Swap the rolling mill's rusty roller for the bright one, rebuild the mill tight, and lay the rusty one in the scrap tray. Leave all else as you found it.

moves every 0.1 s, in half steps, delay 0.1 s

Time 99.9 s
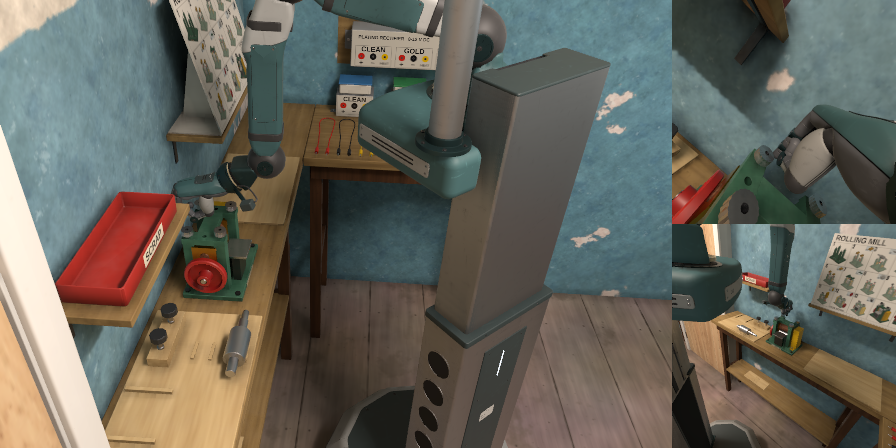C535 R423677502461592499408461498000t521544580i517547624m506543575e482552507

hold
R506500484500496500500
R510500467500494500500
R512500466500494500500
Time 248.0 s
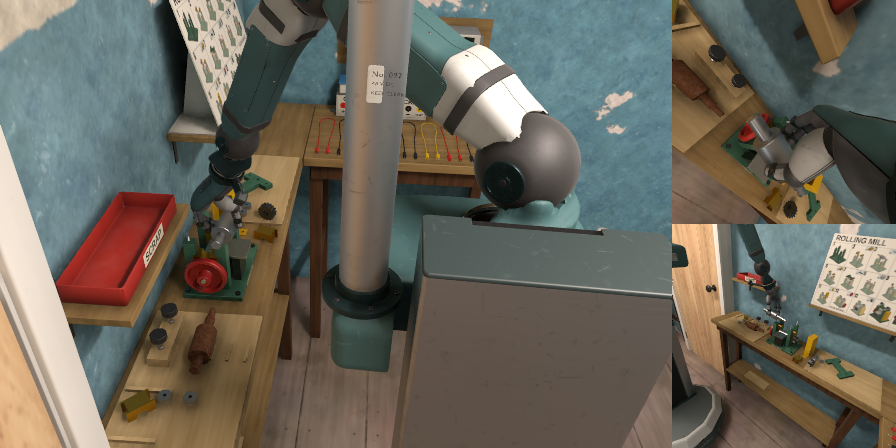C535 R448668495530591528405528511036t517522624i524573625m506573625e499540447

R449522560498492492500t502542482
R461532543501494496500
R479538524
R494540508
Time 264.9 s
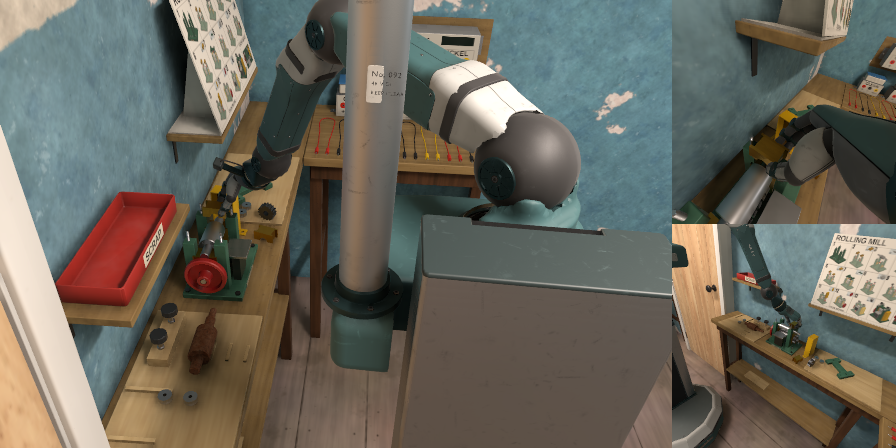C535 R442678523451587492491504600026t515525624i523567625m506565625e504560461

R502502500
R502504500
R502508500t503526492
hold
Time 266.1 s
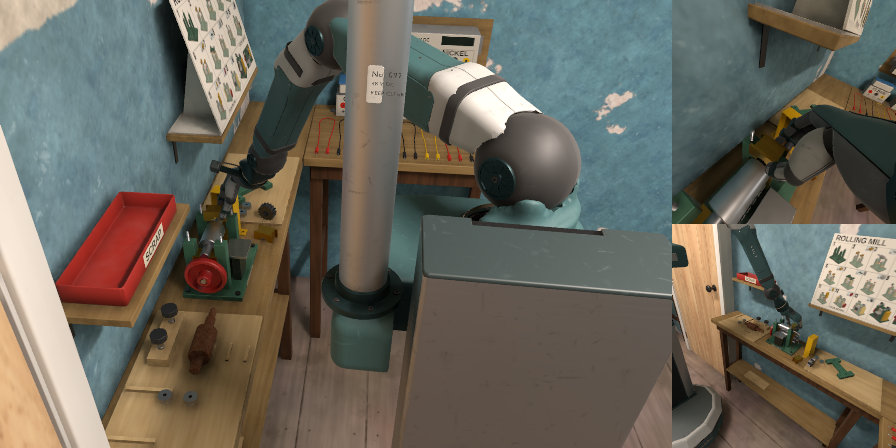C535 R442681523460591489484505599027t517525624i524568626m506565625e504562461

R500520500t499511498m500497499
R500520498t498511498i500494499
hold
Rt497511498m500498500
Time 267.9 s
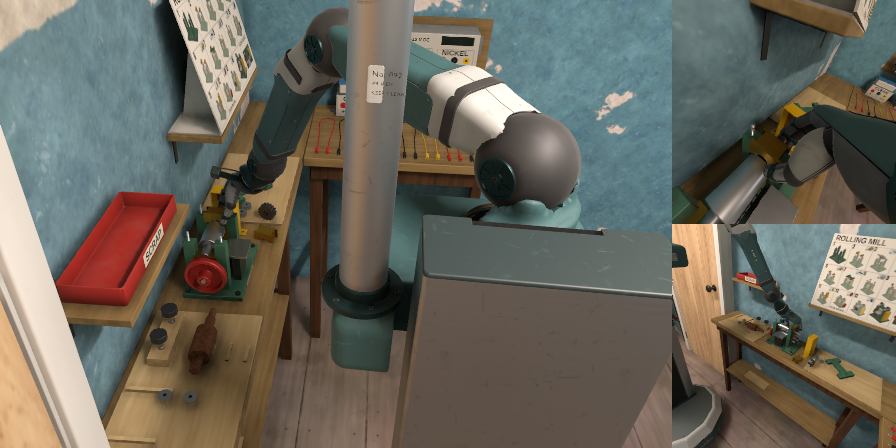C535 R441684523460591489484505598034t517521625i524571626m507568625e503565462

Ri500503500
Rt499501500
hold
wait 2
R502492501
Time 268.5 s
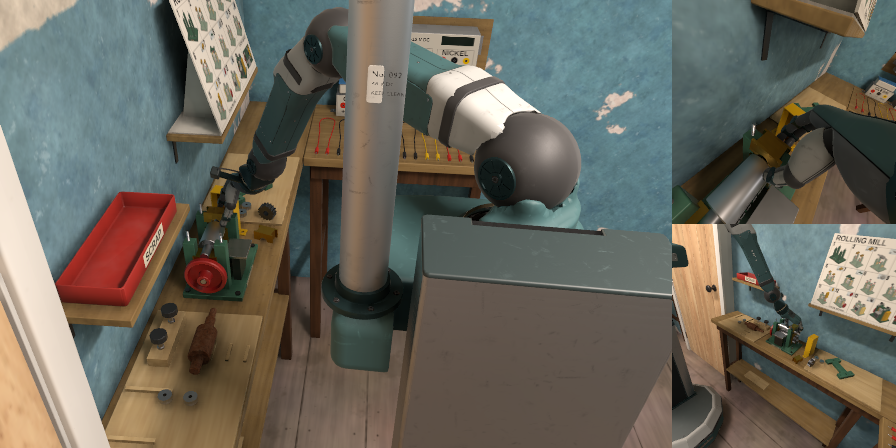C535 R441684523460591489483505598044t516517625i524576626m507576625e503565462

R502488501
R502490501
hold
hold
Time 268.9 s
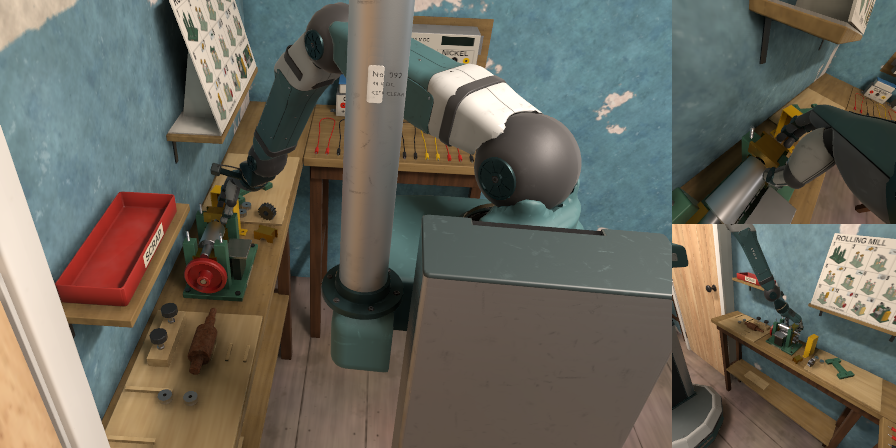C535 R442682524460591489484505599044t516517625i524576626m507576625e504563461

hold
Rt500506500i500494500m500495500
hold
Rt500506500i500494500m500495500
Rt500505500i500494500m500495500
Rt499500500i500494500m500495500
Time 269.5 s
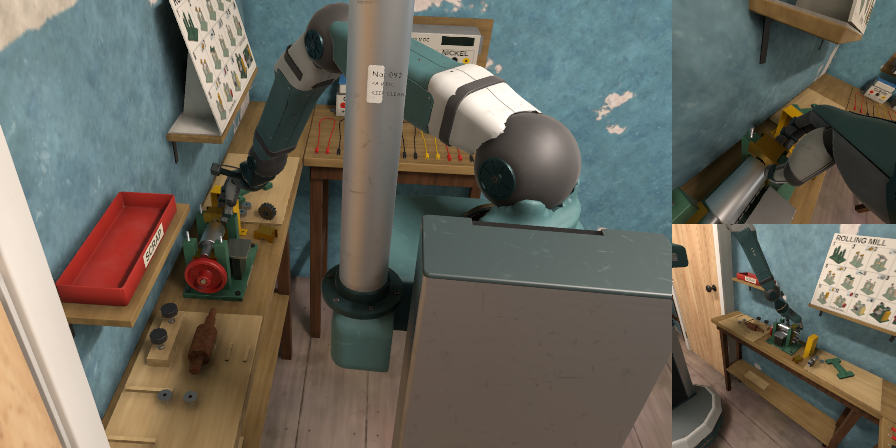C535 R442682523460591489484505599034t516522625i524571626m507571625e504563461

R500500500i500494500m500495500
Ri500494500m500495500
Ri500494500m500495500
Ri500494500m500495500
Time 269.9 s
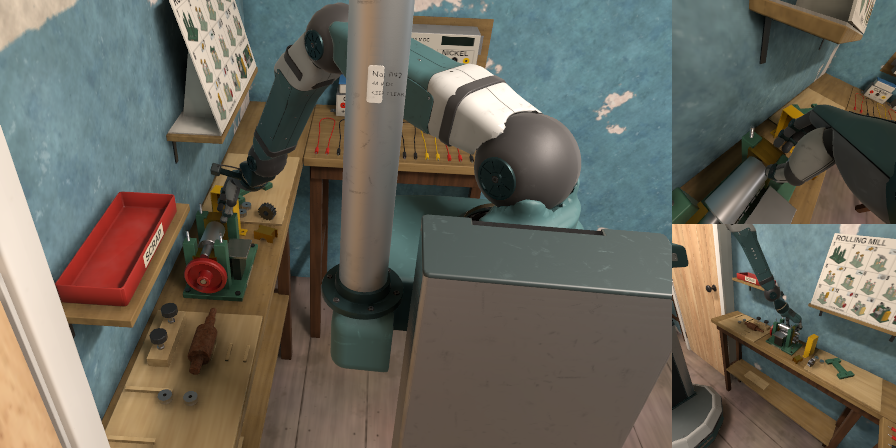C535 R442683524460591489484505598027t515522625i524564626m507566625e504563461

Ri500494500m500501500
Ri500494500m500501500
Ri500493500
Rt500504499i500496499m500499499
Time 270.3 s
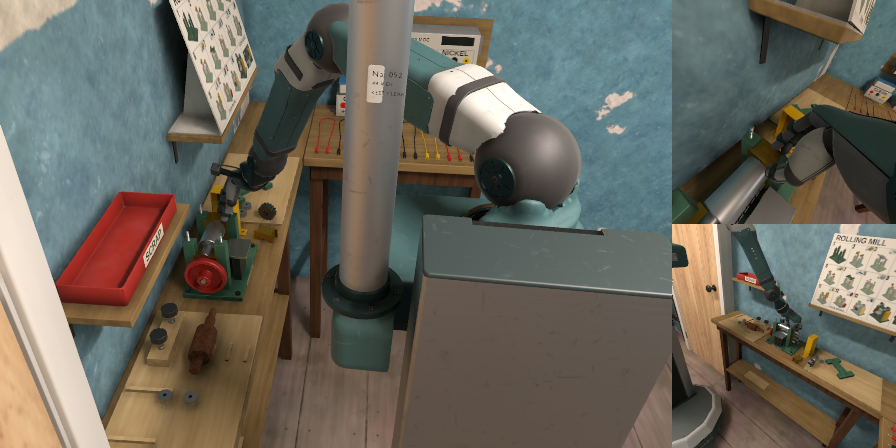C535 R442683524460591489484505599023t515522625i524557626m507565626e504563462

Rt501511498i499496498m500495498
Rt502519496i498494497m499491497
Rt502521494i498493496m499490496
Rt501514496i499496498m499492497
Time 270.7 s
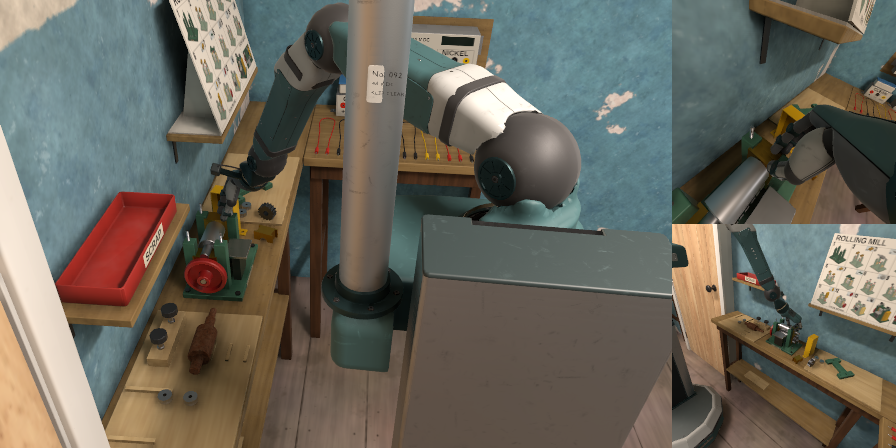C535 R442683524460591489484505598013t516529624i523550624m507563625e504563461

Rt501516495i499497499m500490497
hold
Rt501513496i500500501m500491497
Rt501516495i500499500m499490496
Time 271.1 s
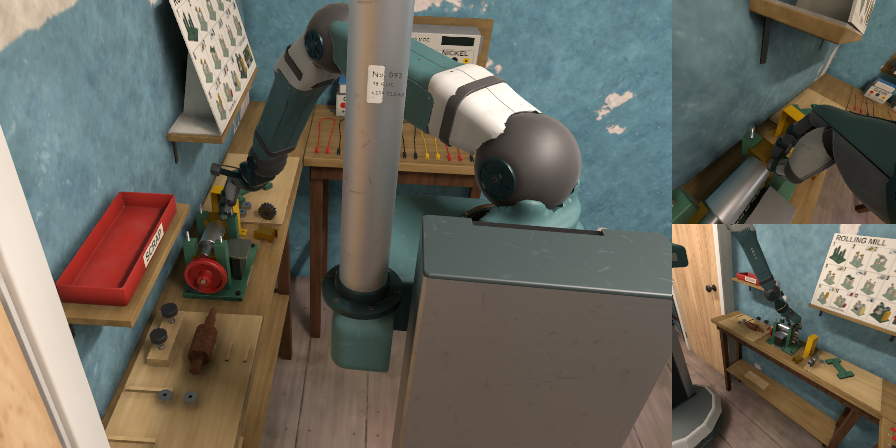C535 R442682523460591489483505598009t516530624i522545622m507563625e504563461

Rt500509498i501502501m499493498
Rt500510497m499492497
Rt500508498i501504501m500494498
Rt499500499i502514502m500502499
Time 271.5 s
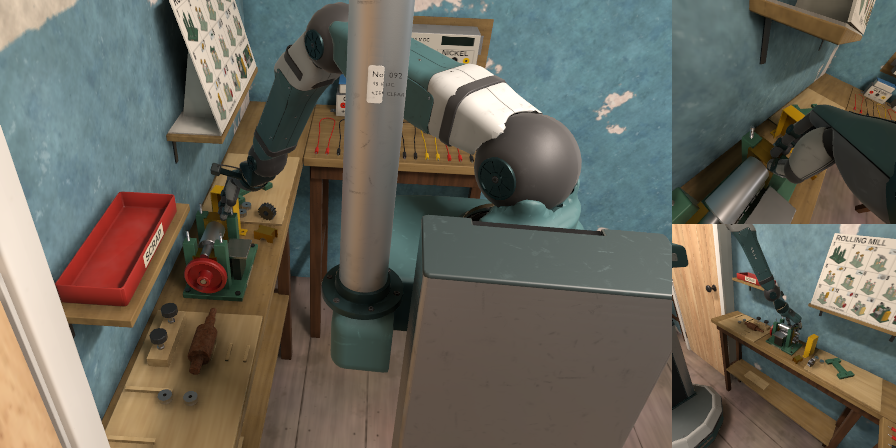C535 R442682523460591489483505599010t516530624i522546623m506563625e504563461

Rt499491501i502523503m500510500
Rt499488500i502526501m500513500
Rt499487500i500518500m500512500
Rt500493500m500506500
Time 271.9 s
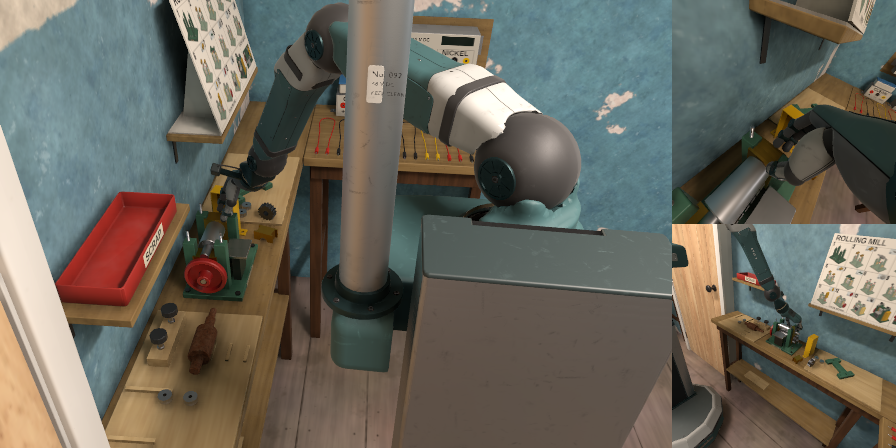C535 R442683524460591489484505599030t516524624i525567626m506571625e504563462

Ri499503500m500502500
hold
hold
Rt500501500
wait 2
R500480500
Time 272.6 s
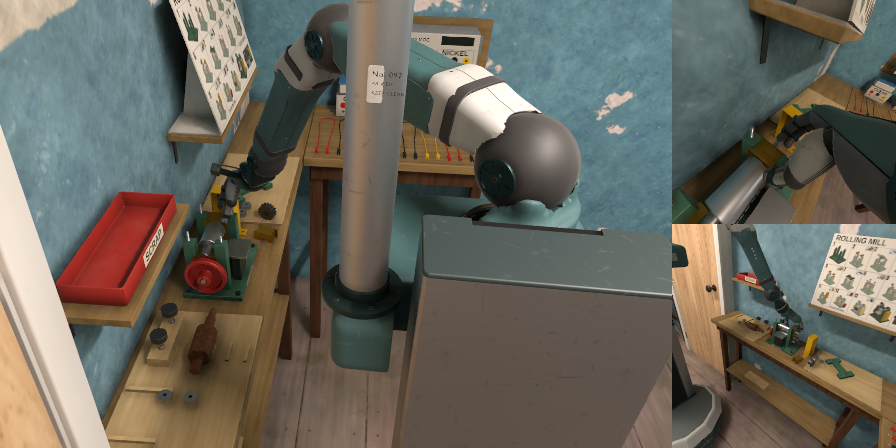C535 R442683523460591489484505599044t515517624i524576625m506577625e504563461

R500462500
R501462498
R501474498
R500488500
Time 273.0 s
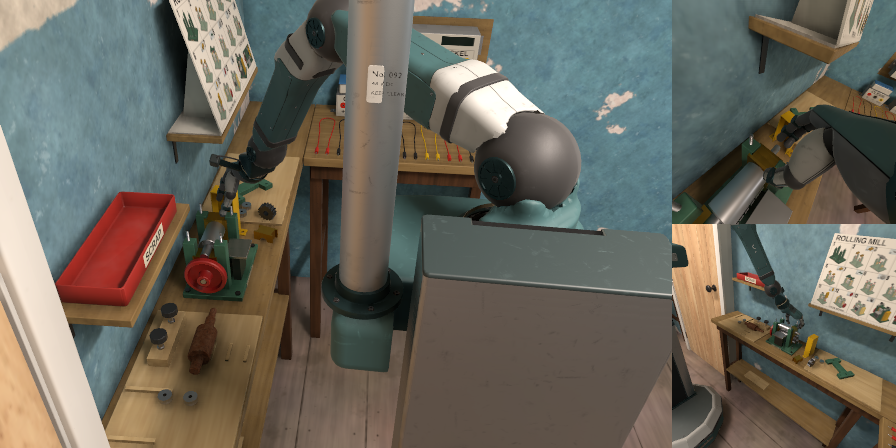C535 R442677523460591489484505599044t515517624i524576625m506577625e504558461

hold
hold
R500498500t500499500i500502500m500499500
Rt499493501i498509502m499491497
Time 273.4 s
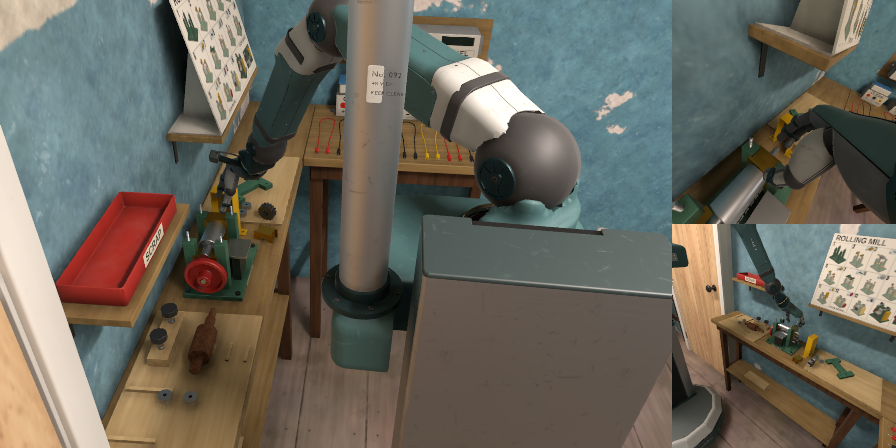C535 R442675523460591489484505598044t515517624i524576625m506577625e505557460

Rt499482501i495519501m498475480
Rt500475499i495523499m499469459
Rt501477498i494520497m501479460
Ri496512497m501491473
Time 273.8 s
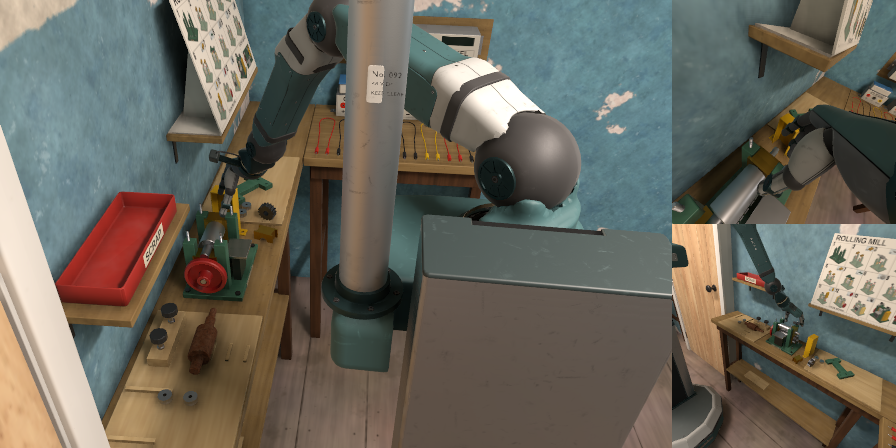C535 R442675523460591489484505598060t515498625i519598626m505547595e505557460

Rm501498487
hold
Rm500500496
hold
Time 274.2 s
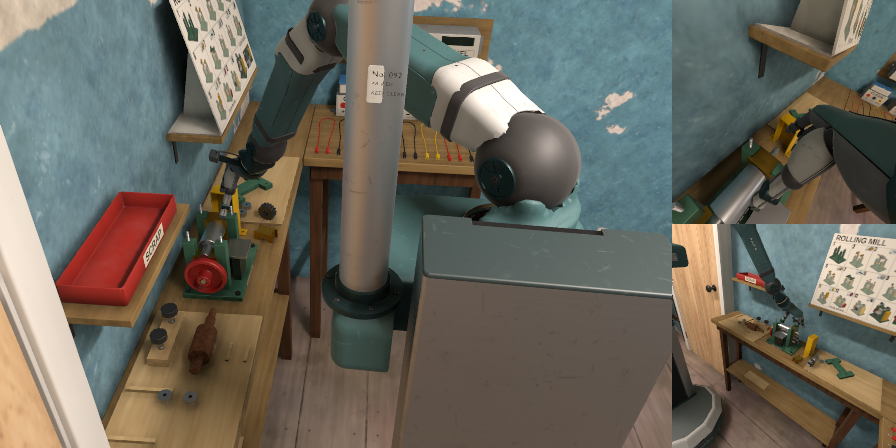C535 R442675523460591489484505598070t516488623i516603625m506543575e505557460

R505502503500502502500t499512501i499491501
R522504513502510508500t499516501i499487501
R537508524501518514500t500515501
R543512531502522518500t500512500
R543516533505522519500t500513500i500494499
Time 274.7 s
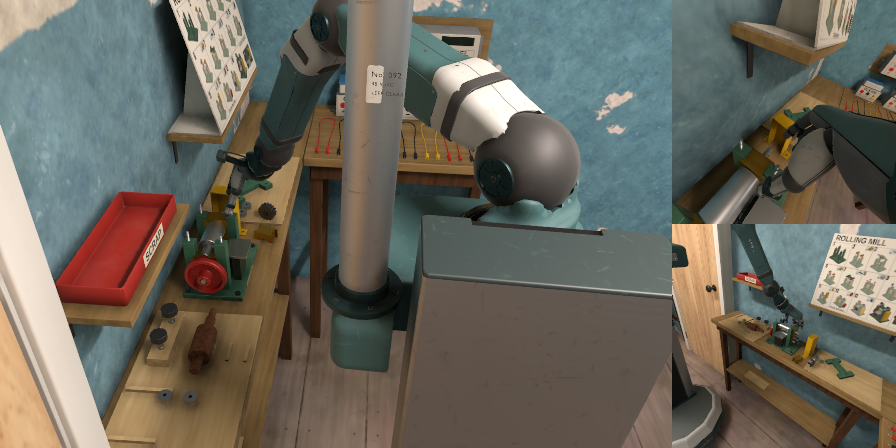C535 R446676526455589492491504599050t515502624i515590627m506543574e506557462

R540524529503522520500t500512500i500491500
R536528530503522520500t500504500i500490500
R531534527505518519500t500503500i500496500
R527540526504516517500t500502500i500496500
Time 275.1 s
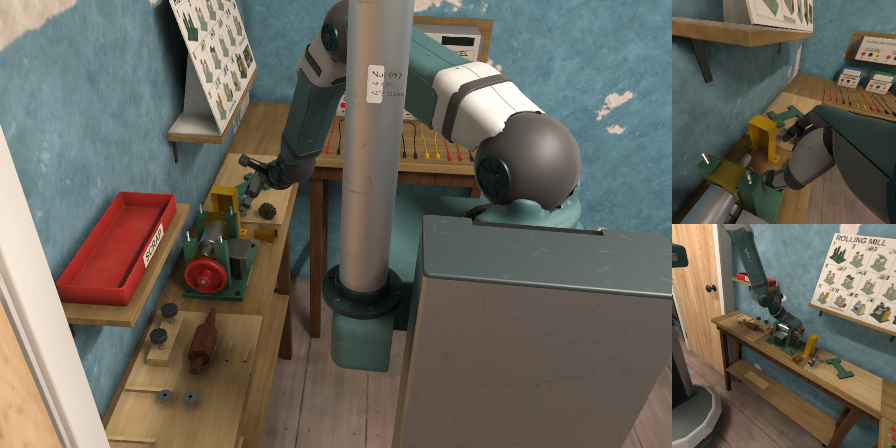C535 R454680533441581503507501600033t515515625i515582626m506543574e510563466

R526550529504516517500i500496500
R529558532505516519500t500502499i500495499
R530564532505516519500t500500499i500498500
R528562530505516519500t500501500
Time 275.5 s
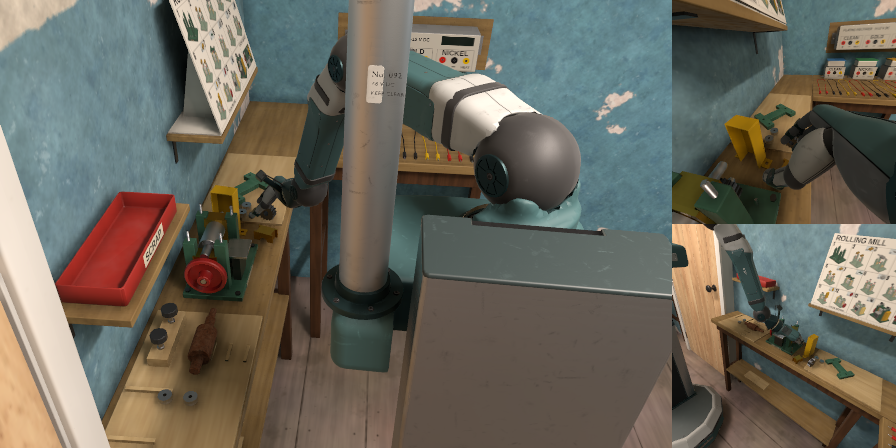C535 R459691540432572514519500598029t515517624i515577626m506543574e513577469

R528560530504514517500t500500501
R525556527503512514500
R519540520503508512500
R513524511502506508500
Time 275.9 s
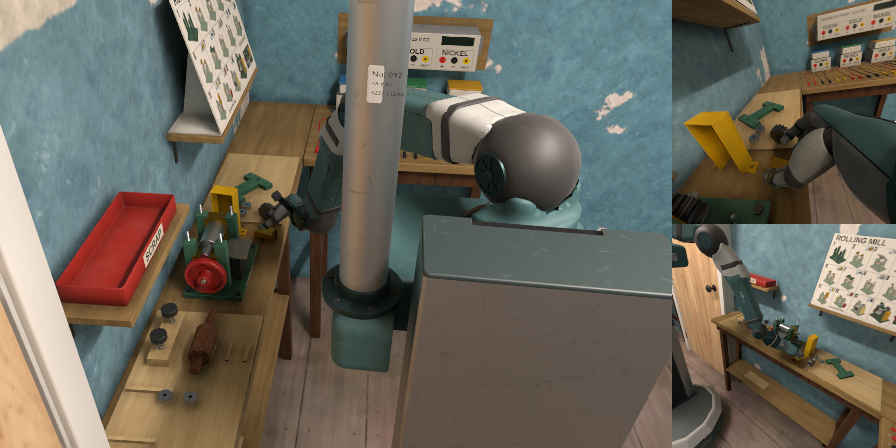C535 R464704546425562523529500596028t515517625i515577626m506543574e517596469

R507510504
hold
hold
R484502502500498500500
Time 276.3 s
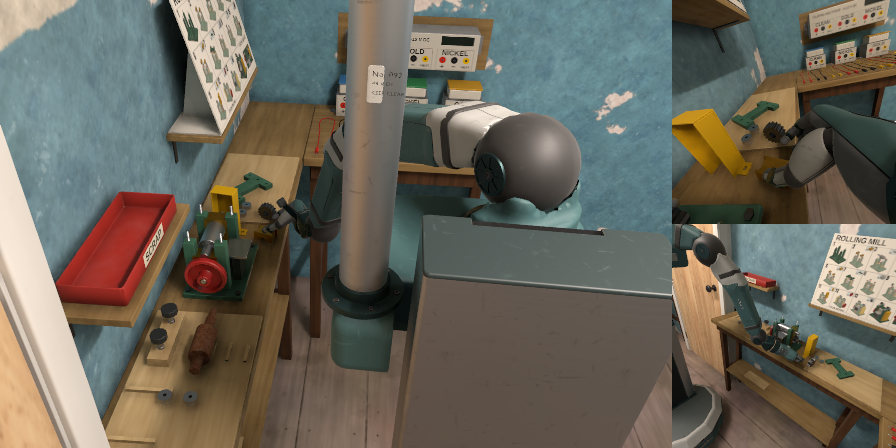C535 R465707548424559526532500595028t515517625i515577626m506543574e519602468

R466506504500496500500
R466516504502496500500
R478524501502496500500
R489524499500498500500
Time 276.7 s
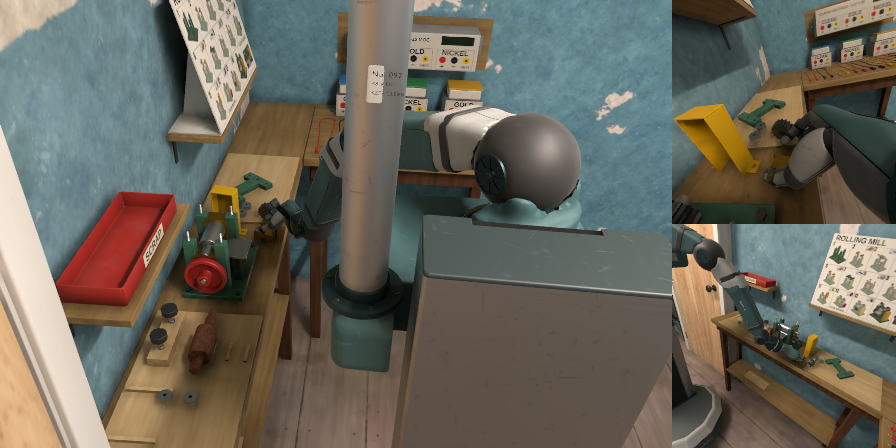C535 R460709549423559524530500596028t515517625i515577626m506543574e518607466

R498518499
R500510500
hold
hold
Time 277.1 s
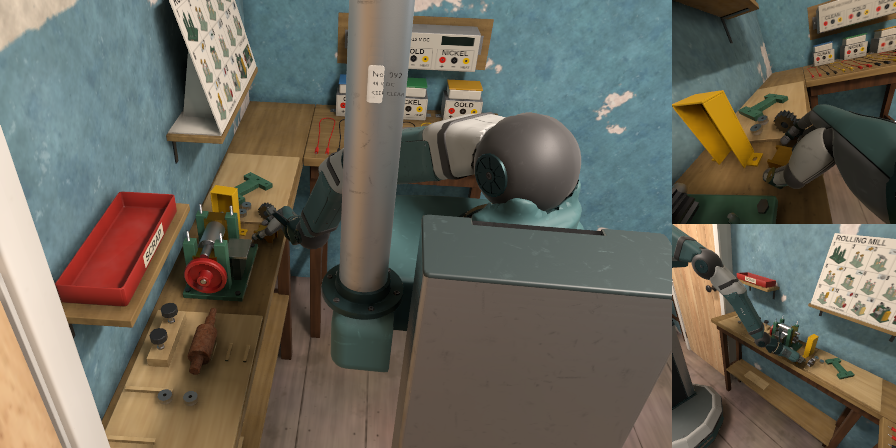C535 R458713549423559523529500596028t515517625i515577626m506543574e519613463

Rt500506500i500494500
hold
Rt500506500i500494500
Rt500505500i500493500
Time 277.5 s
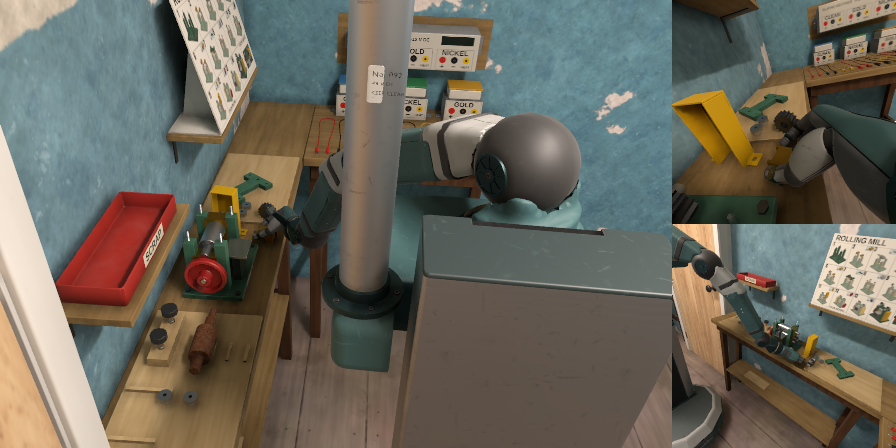C535 R458713549423559523529500596021t515521625i515572626m506543574e519613463

Rt500505500i500493500
Rt500506499i500493499
Rt500502499i500497499
Rt501518495i502482494m500500498
Rt503534487i505467486m500500497
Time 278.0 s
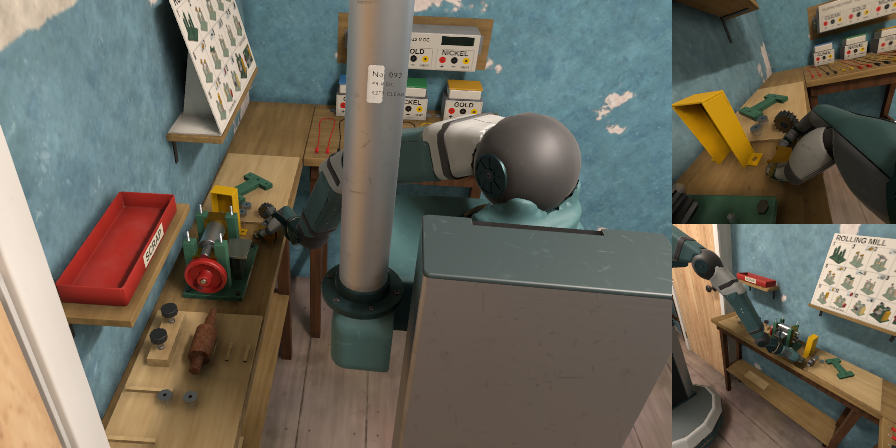C535 R458713549423559523529500596016t515524625i515567626m506543574e519613463

Rt505544479i508458478m500500497
Rm500500497
R500500500m500500497
Rt505540482i506461480m500500497
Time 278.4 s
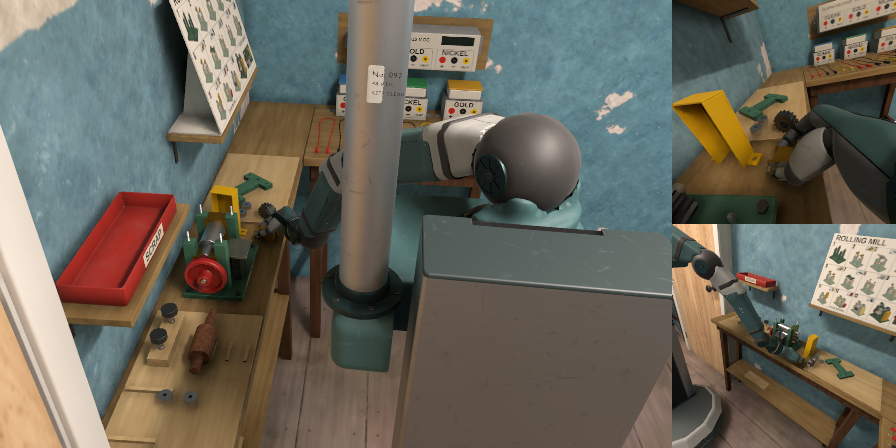C535 R458713549423559523529500596013t515527624i516566625m506543571e519613463

Rt504533487i505467485m500500497
Rt503525491i504473489m500500497
R500496500t503520494i502479493m500500497
R500476500m500500497
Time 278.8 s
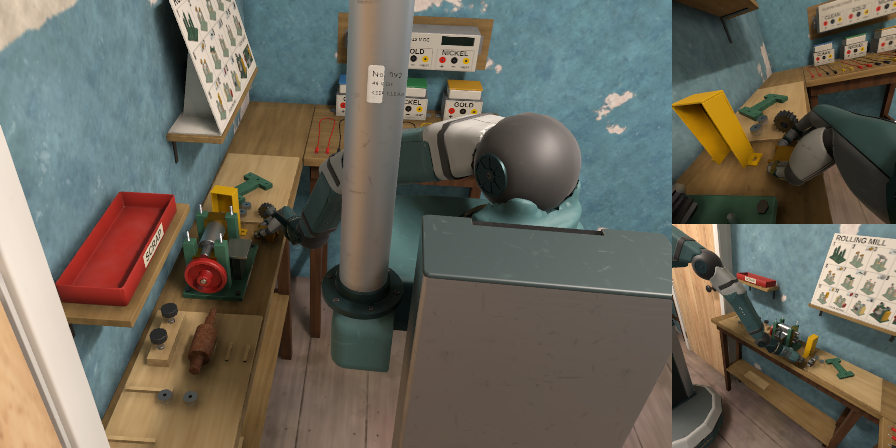C535 R458713549423559523529500596013t515527624i517566626m506544567e519613463

R499452496m500500497
R496428483500498500500t504525492i504475491m500501498
R492412469498496500500t504530489i505471488
R489406464498496500500t505534487i506467486m500501499
